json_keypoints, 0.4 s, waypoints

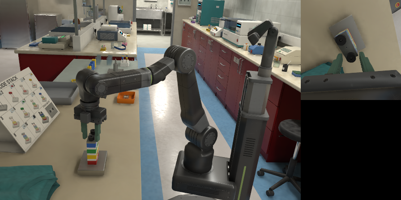R 467 367 146, 0 1 -100, -100 10 0, 42. Base. Camera 65 1204 664, 20 -91 -37, -97 -23 4
{"arm": {"points": [467.4, 365.9, 265.8, 498.3, 363.6, 145.8, 436.3, 369.5, 145.9]}, "base": [0.0, 0.0, 0.000]}

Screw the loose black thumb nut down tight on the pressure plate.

{"arm": {"points": [457.1, 362.9, 297.9, 488.7, 364.5, 178.1, 426.7, 358.1, 177.8]}, "base": [0.0, 0.1, 0.000]}
